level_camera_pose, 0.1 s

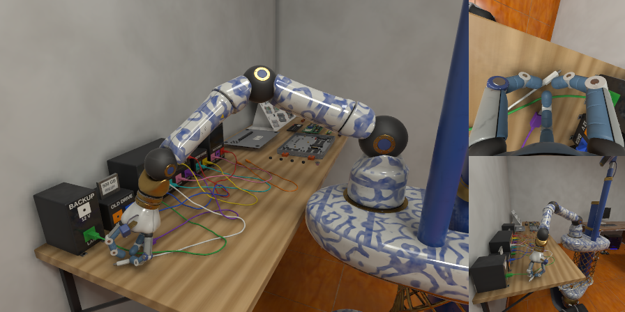R -277 480 627, -40 91 -14, -73 -22 65, 18, tips 0 -17 133, 14 8 133, -15 8 133. Base. Camera 494, -1 34 94, 100 4 0
R431620407460591486427478565018t500500500i500500500m500500500 B500500500

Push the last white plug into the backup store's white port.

R430621406464592487428481566018
